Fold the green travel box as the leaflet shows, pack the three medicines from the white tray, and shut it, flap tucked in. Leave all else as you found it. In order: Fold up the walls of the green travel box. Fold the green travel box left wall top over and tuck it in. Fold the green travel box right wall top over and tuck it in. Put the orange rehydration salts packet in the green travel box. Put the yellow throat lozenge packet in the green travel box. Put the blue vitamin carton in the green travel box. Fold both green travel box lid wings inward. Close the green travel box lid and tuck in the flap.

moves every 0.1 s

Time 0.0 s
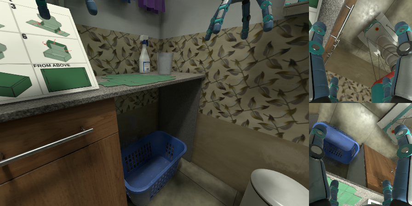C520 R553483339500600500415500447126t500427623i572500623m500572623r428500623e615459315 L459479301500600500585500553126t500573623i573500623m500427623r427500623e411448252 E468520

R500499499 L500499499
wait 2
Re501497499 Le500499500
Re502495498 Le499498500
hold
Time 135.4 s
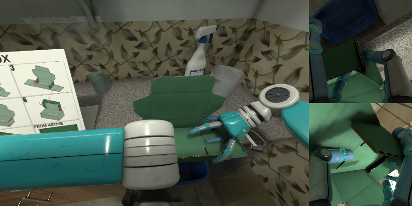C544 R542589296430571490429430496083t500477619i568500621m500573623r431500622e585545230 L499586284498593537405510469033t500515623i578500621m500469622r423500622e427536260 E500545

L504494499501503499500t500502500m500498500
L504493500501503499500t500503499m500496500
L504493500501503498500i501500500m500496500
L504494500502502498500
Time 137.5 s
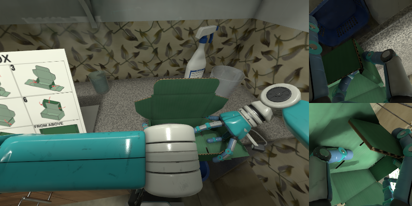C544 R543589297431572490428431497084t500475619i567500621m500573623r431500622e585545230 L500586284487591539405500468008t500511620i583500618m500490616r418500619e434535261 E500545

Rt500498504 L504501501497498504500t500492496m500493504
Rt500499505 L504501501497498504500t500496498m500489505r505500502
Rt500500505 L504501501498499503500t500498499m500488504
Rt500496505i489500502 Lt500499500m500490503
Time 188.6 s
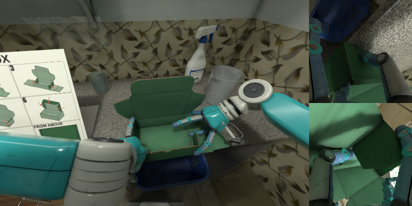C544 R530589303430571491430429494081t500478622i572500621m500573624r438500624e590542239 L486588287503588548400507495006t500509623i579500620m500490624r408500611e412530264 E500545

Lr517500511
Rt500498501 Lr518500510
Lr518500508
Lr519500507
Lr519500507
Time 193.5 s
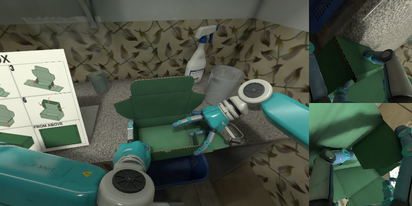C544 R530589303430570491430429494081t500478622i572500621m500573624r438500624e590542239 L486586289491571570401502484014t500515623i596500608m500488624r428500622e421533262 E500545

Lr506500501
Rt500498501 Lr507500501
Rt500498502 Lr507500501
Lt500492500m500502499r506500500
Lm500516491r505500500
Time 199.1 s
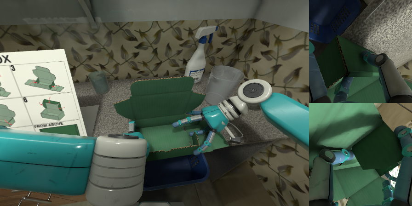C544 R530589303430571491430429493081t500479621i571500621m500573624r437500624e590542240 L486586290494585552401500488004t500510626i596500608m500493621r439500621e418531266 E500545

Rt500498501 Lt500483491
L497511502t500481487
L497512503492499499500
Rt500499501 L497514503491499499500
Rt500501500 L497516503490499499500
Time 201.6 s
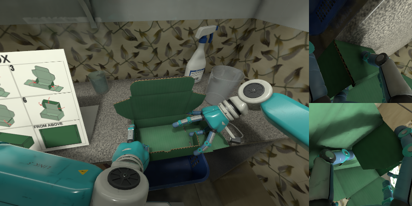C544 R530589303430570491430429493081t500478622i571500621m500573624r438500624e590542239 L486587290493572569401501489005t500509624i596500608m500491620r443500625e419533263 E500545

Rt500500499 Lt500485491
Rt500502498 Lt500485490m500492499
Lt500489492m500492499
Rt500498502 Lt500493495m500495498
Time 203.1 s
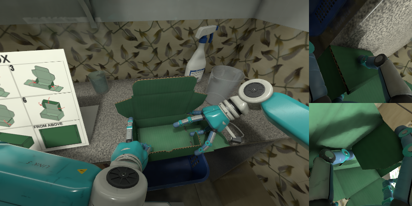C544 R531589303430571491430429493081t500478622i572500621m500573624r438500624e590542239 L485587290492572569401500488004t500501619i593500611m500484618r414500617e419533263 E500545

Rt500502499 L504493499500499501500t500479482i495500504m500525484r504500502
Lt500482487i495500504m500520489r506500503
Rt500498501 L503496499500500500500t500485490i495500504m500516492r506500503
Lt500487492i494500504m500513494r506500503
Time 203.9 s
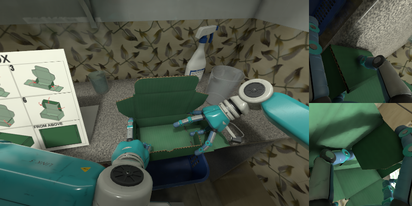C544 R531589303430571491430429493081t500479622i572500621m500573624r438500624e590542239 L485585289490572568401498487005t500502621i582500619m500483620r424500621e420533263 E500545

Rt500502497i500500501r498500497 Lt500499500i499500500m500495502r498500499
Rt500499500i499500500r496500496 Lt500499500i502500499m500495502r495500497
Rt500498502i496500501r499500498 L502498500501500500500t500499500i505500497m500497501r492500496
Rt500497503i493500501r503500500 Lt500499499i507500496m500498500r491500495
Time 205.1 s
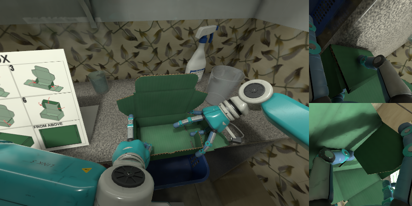C544 R531590303430571491430429493081t500479621i577500620m500573624r435500623e590542239 L486585289490572569401498487006t500502621i587500616m500482620r414500616e420533263 E500545

Rt500500499i485500505r516500503 Lt500496499i498500501m500499501r505500503
Lt500497499i499500500m500498501r503500502
Lt500498499m500498501r501500501
Li501500499m500498500r497500499
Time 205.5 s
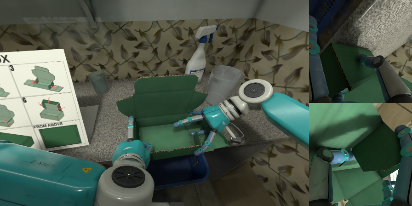C544 R531589303430571491430429493081t500479620i572500622m500573624r436500624e590541239 L486585289490572569401498487011t500503623i583500618m500479622r418500618e421533263 E500545

Lt500498499i504500498m500498500r495500497
Lt500498499i505500497r494500496
Li505500496m500499500r494500496
Li504500497
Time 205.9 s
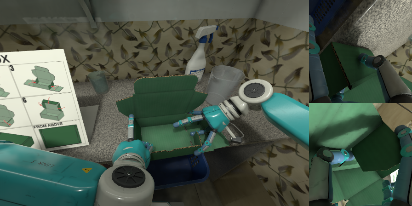C544 R531589303430571491430429493081t500479620i572500622m500573624r436500624e590542239 L486585289490572569401499487015t500505624i588500615m500476622r412500615e421533263 E500545

Lt500497498i504500497m500501500r496500497
Lt500495497i502500499m500503499r499500499
Lt500494497i499500501m500505499r501500501
L499500499i496500503r504500503
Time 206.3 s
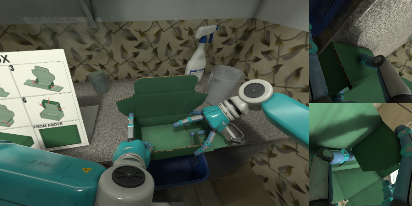C544 R531589303430571491430429493081t500479620i572500622m500573624r436500624e590542239 L486585289490572569401499487015t500504623i591500613m500476622r409500613e421533263 E500545

L498501499t500493496i497500502m500506498r506500504
L497502498t500495497i497500502m500504499r504500503
L497503498t500497498i498500501m500502499r503500502
Lt500498499m500500501r500500499
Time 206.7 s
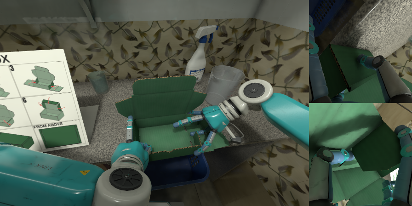C544 R531589303430571491430429493081t500479620i572500622m500573624r437500624e590542239 L485586289490572569401499487011t500502622i588500615m500478622r414500616e420533262 E500545

L499500499t500499500i501500499m500499500r498500499
Li503500498r496500497
Lt500499500i504500497r495500497
Lt500500499i504500497r496500497
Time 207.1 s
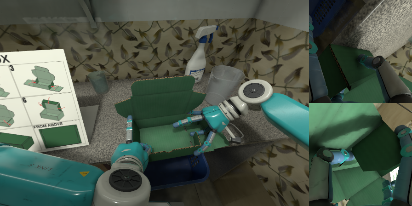C544 R531589303430571491430429493081t500479620i572500622m500573624r437500624e590542239 L485587289490572569401499487014t500503623i589500614m500476622r411500615e420533262 E500545

Lt500500499m500501500r495500496
L499499500
L499499499t500496498m500506498r498500498
L499499499t500493497i496500503m500509497r502500502
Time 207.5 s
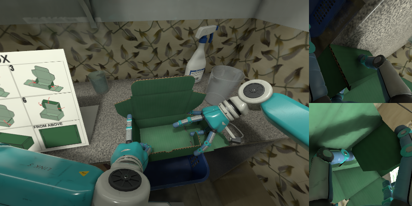C544 R531589303430571491430429493081t500479620i572500622m500573624r437500624e590542239 L485587289490572569401499487014t500503622i591500612m500475622r407500611e419533262 E500545

Lt500493496i495500504m500511496r505500504
Lt500495497i494500504m500509497r505500504
Lt500497499i494500504m500505499r505500504
Lt500500501i494500504m500501500r503500502
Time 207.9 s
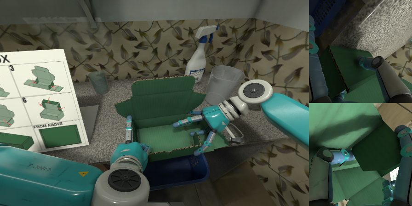C544 R531589303430571491430429493081t500479620i572500622m500573624r437500624e590542239 L485587289490572569401499487006t500499621i586500616m500479621r411500615e419533262 E500545

Li496500502m500500501r501500500
Lt500501500i501500500m500499500r498500498
Li504500498m500499500r495500496
Li506500496r493500495
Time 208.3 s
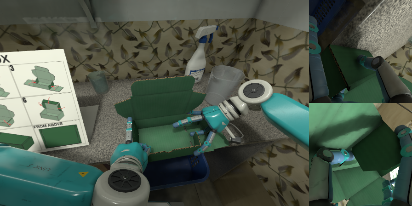C544 R531589303430571491430429493081t500479620i572500622m500573624r437500624e590542239 L485587289490572569401499487011t500501622i584500618m500477623r415500618e419533262 E500545

Li505500496r493500494
Lt500500501i506500496m500501500r493500495
Lm500501500
R500501499 L499499500500501501500m500501500r495500496
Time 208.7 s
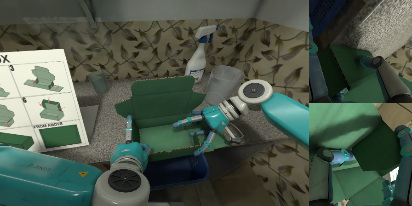C544 R530589303430571491430429493081t500479620i572500622m500573624r437500624e590542239 L485587289490572569401499487013t500502623i591500613m500476623r409500613e419533262 E500545

R500502499 L499499500499504504500i502500498m500501500
R500503499 L500499500499506506500m500501500
L500499500499506506500m500501500
L500500500499505505500i502500499r499500499
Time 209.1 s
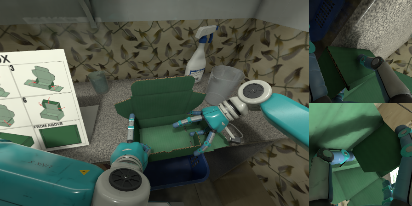C544 R530590303430571491430429493080t500479620i572500622m500573624r437500624e590542239 L485586289490572569401492494014t500502623i593500611m500475623r406500611e420532264 E500545

Rt500498505i500500498r500500498 L499500499499503503500
Rt500499506i502500497r498500497
Rt500499506i503500496r497500496 Lt500500499
Rt500496505i499500499r500500498 Lm500501499
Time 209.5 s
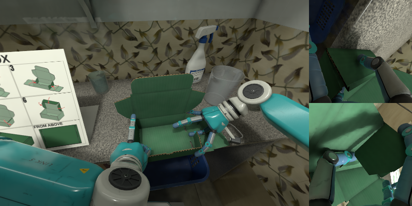C544 R530590303430571491430429493076t500483623i576500618m500573624r434500621e590542239 L485587289490572568401489497014t500502623i594500610m500474623r407500611e420532265 E500545

Rt500491503i495500502r501500501 Li501500499r498500498
Rt500487501i494500505r504500504
Rt500487498i494500505r507500504 Lm500501500
Rt500486498r507500504 Lt500513501i502500498m500514500r497500497
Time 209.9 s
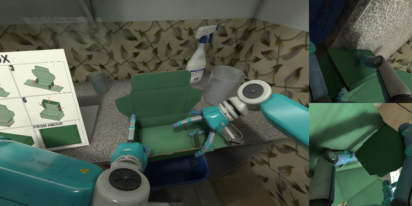C544 R530590303430571491430429493078t500481621i576500619m500573624r433500622e590542239 L484587289490572569401489497015t500502622i595500610m500474623r408500612e420532265 E500545

Rt500486498i493500505r507500504 Lm500516500r498500498
Rt500488499i493500505r507500504 Lm500517499
Rt500491502 Lt500504500m500515497r498500498
Lm500513496r498500498
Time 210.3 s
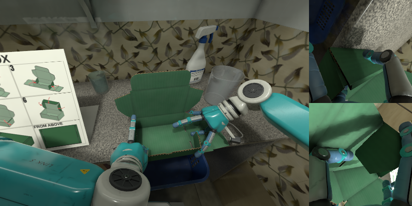C544 R530590303430571491430429493083t500476617i578500621m500573624r433500624e590542239 L485587289490572569401489497018t500515623i596500608m500483625r409500613e420532265 E500545

Lr498500498
L499499500m500511495
Lm500510494
Lm500510494r496500497
hold
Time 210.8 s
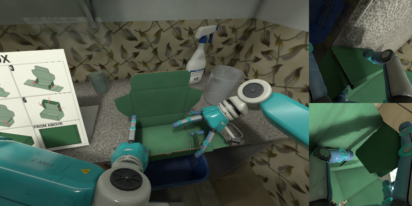C544 R530590303430571491429430493083t500476618i578500621m500573624r433500625e590542239 L485587289490572569401489497016t500515623i596500608m500486624r410500614e420532264 E500545

Ri499500500r501500498 Lm500510494
Ri493500503r495500497 Lm500509494r497500497
Rr493500495 Lr497500497
Rr494500495 Lr497500497
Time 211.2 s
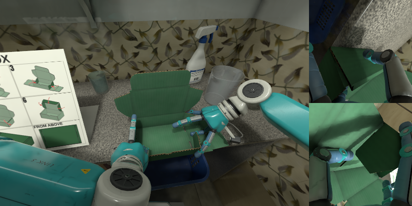C544 R530590303430571491429430493083t500477618i578500621m500573624r429500621e590542239 L485587289490572569401489497016t500515623i596500608m500486623r407500612e420532265 E500545

Rr502500499 Lr498500498
Rr506500502
Rr507500503 Lm500509495
Lr498500498
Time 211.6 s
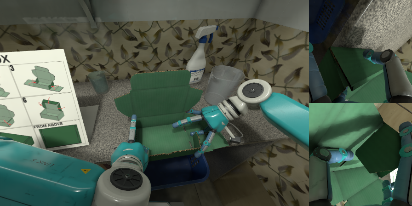C544 R530590303430571491429430493083t500477618i578500621m500573624r432500622e590542239 L485587289490572569401489497016t500515623i596500608m500486623r408500613e420532265 E500545

Lr498500498
Rr505500502 Lr498500498
Rr507500503
Rr510500504
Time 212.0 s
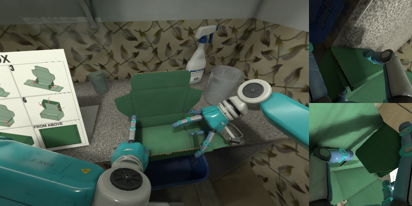C544 R530590303430571491429430493083t500476618i578500621m500573624r433500623e590542239 L485587289490572569401489497016t500515623i596500608m500486623r410500614e420532265 E500545

Rr512500504 Lr496500497
Rr514500503
Rr515500502
Rr512500502 Lr497500497
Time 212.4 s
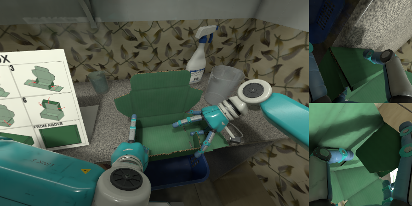C544 R530590303430571491429429493083t500476618i578500621m500573624r435500624e590542239 L485587289490572569401489497016t500515623i596500608m500486623r407500611e420532264 E500545

Ri492500503r511500501 Lr497500497
Rr510500501 Lm500508496r497500497
Lr498500498
hold
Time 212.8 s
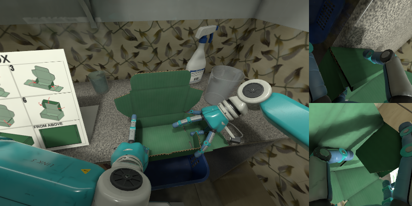C544 R530590303430571491429430493083t500476618i578500620m500573624r435500623e590542239 L485587289490572569401489497016t500515623i596500608m500486623r408500612e420532264 E500545

Rr512500502
Rr513500502 Lr496500496
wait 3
Ri492500503r509500501
Rr510500501 Lm500508497
hold
Ri493500502
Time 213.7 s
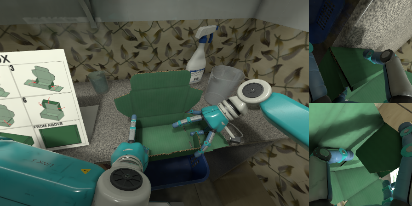C544 R530590303430571491429430493083t500476618i577500620m500573624r435500622e590542239 L485587289490572569401489497016t500515623i596500608m500485623r408500612e420532264 E500545

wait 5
R501503499499500501500i489500503r513500501
Rr514500502
hold
Lm500507496
hold
hold
hold
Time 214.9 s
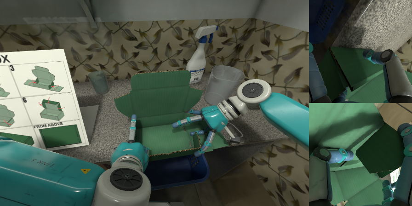C544 R530590303430571491429430493083t500477618i575500620m500573624r435500622e590542240 L485587289490572569401489497016t500515623i596500608m500485623r408500612e420532265 E500545

hold
hold
Ri487500504r514500502
Ri485500505r515500502
hold
Ri486500504
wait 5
L500499500
L501499500
L501499500m500507497
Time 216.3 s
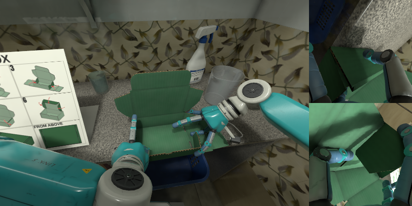C544 R530590303430571491429430493083t500477618i575500620m500573624r435500622e590542240 L485587289490572569401489497015t500515623i596500608m500486622r408500612e420532265 E500545

L502499500
hold
L500499500m500504498
Lm500503499
hold
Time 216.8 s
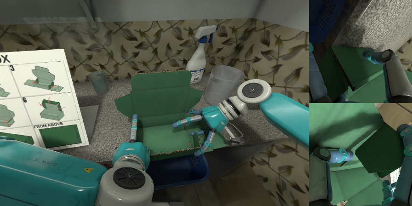C544 R530590303430571491429430493083t500477618i574500620m500573624r435500622e590542240 L486587289490572568401489497013t500515623i596500608m500488622r408500612e421532265 E500545

hold
Lm500503499r502500502
Lr507500505
Lr506500504
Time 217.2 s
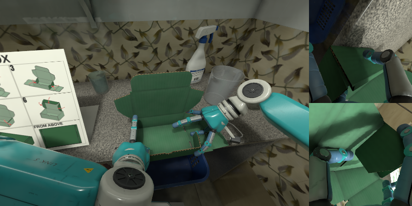C544 R530590303430571491429430493083t500476618i574500620m500573624r435500622e590542240 L486587289490572568401489497014t500515623i596500608m500487623r412500615e421532265 E500545

Lr506500504
Lr507500504
Lr508500504
hold
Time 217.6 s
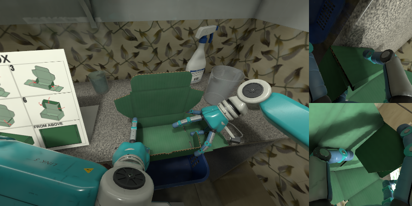C544 R530590303430571491429430493083t500476618i574500620m500573624r435500622e590542240 L486587289490572568401489497014t500515623i596500608m500487623r420500620e421532265 E500545

Lr506500502
Lr506500502
Lr506500502
Lr506500501
Lr506500501
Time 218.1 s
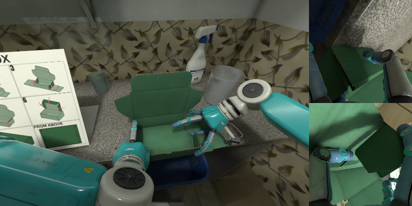C544 R530590303430571491429430493083t500476618i574500620m500573624r435500622e590542240 L486587289490572568401489497014t500515623i596500608m500487623r429500623e421532265 E500545

Lr506500501
L499498502r506500501
L498497505499500500500r506500500
L498497507r506500500
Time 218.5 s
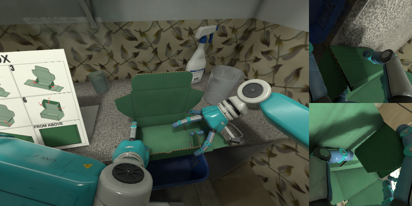C544 R530590303430571491429430493083t500476618i574500620m500573624r435500622e590542240 L485586290490573568401489497014t500515623i596500608m500487623r436500623e420532265 E500545

L497497507499501501500r505500500
L497497507498501501500
L497497506
L498497504
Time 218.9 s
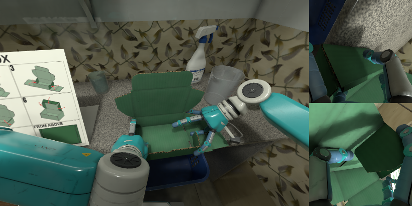C544 R530590303430571492429430493083t500476618i573500620m500573624r435500622e590542240 L485585293490574566401488499015t500515623i596500608m500486623r440500623e419530267 E500545

hold
L498499502
hold
L497500502
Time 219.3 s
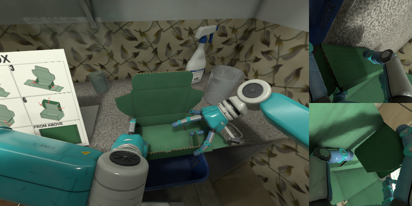C544 R530590303430571492429430494083t500476618i573500620m500573624r435500622e589542239 L484585293491574566401488499015t500515623i596500608m500486623r440500623e419530267 E500545

hold
R502503498 L497499501
hold
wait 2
Lt500505500m500494500
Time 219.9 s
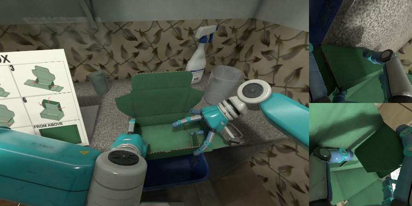C544 R530590303430571492429430494083t500476618i573500620m500573624r435500622e589542239 L484585293491574566401489499016t500515623i596500608m500485624r440500623e418530267 E500545

Lm500491500
Lm500492499
Lt500502500m500494499
Lm500501499
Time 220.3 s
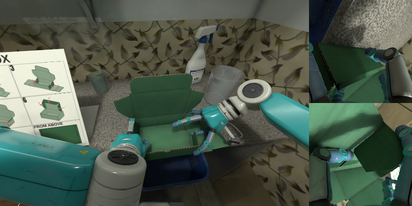C544 R530590303430571492429430494083t500476618i572500621m500573624r436500622e590542239 L484585293490574567401488498031t500519623i596500608m500475623r440500623e418530267 E500545

Lm500508499
Lm500508501
Lm500508501
Lm500508501
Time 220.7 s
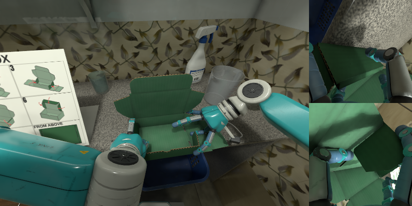C544 R530590303430571492429430493083t500476618i572500621m500573624r436500622e590542239 L484585293490574567401488499029t500520623i596500608m500477625r440500623e418530267 E500545

Lm500510500
Lm500512497
Lm500513494
Lm500507496
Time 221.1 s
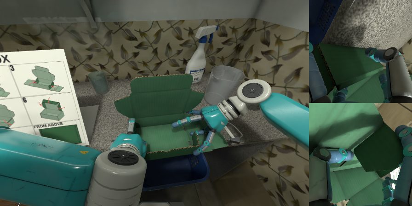C544 R530590303430571492429429493083t500476618i572500621m500573624r436500622e590542239 L484585293490574567401488499023t500520623i596500608m500483625r440500623e418530267 E500545

Lm500502497
Lm500497498
L499500500m500495498
L500502500499501502500m500496498
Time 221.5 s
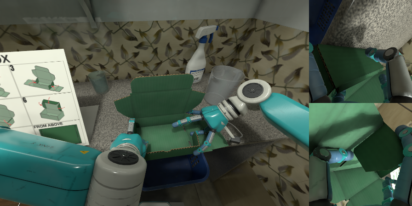C544 R530590303430571492429429493083t500476618i572500621m500573624r436500622e590542239 L484586293490574567401488498027t500520623i596500608m500479623r440500623e418530267 E500545

L500504500499502502500
L500504500500502501500m500503500
L500505500500501501500m500508501
L500505500
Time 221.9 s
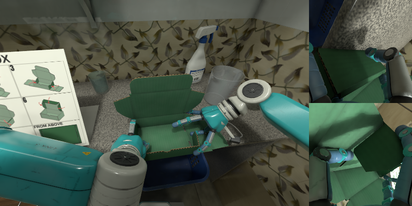C544 R530590303430571492429430493083t500476618i572500621m500573624r436500622e590542240 L484588294490574566401486501028t500520623i596500608m500478623r439500623e419530267 E500545

L500505500m500508501r502500500
L499505500m500509500r505500500
L499505500r509500501
Lm500505498r513500501
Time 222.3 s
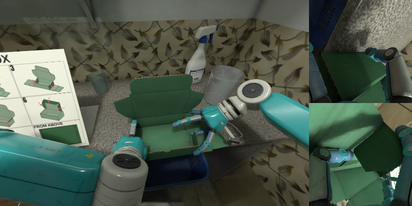C544 R530590303430571492429429493083t500476618i572500621m500573624r436500622e589542240 L484589294490574567401486501021t500520623i596500608m500485625r436500622e419531266 E500545

L498502500m500499498r517500502
Lm500492499r518500502
hold
Lm500497500r504500502
